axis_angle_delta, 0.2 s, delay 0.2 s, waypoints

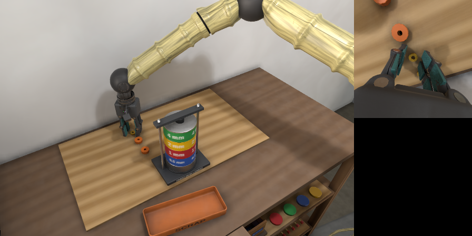R 887 -369 28, 0 0 -100, 100 1 0, 39. Base. Camera 552 348 748, 16 -74 -65, -98 -18 -3

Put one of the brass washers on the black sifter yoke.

position: 0.0 0.0 0.0; rotation: -0.16 -0.48 -0.86 0.6; gripper: 0.9
base: 0.0 0.0 0.0
